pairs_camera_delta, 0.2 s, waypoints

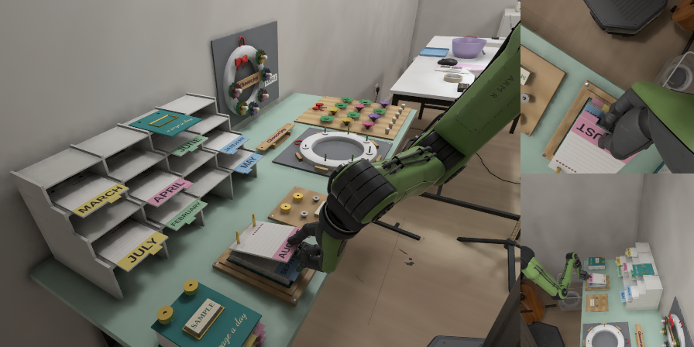R 66 133 632, -68 15 72, 47 84 27, 0, tips 15 41 123, 23 53 125, 6 53 125, -10 43 56. Base. Camera 518, -5 -85 -53

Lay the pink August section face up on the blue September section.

position x=+1 y=+9 z=+5 rotation rx=-0.3 ry=+0.1 rz=-0.1 thumb thumb_x=+8 thumb_y=+48 thumb_z=-38 index index_x=-7 index_y=-29 index_z=-18 middle middle_x=-3 middle_y=-30 middle_z=-23 ring ring_x=+0 ring_y=-1 ring_z=+0 | base forward=+0 left=+0 turn_left=+0.0
